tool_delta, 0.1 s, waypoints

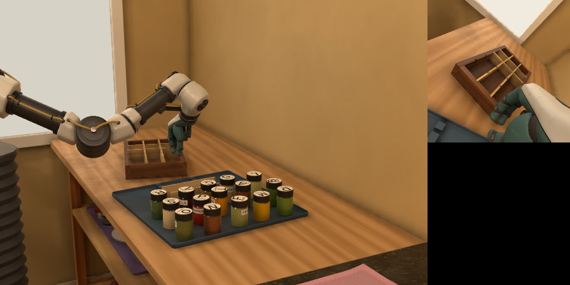R -122 521 1819, -3 100 5, -41 -6 91, 13, tips 15 33 125, 23 60 125, 6 61 125, -10 40 66, -21 39 60. Base. Camera 637, 0 26 96, 100 1 0

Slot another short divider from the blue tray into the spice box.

R501435497500500494499t500500500i500500500m499499500r500500500l500500500 B500500500
